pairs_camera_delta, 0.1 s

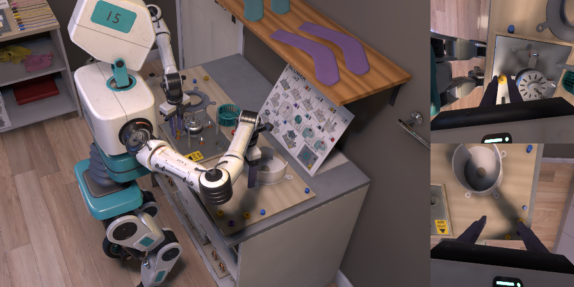R 109 113 1618, 0 72 69, 36 64 -67, 91. L -162 -51 1910, 0 73 69, 71 -48 51, 24. Base. Camera 2142, 0 -72 -69

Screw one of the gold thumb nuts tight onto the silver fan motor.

R: position x=+0 y=+0 z=+0 | L: position x=+0 y=+0 z=+0 rotation rx=+0.4 ry=+18.8 rz=+17.9 grip=-24 | base forward=+0 left=+0 turn_left=+0.0
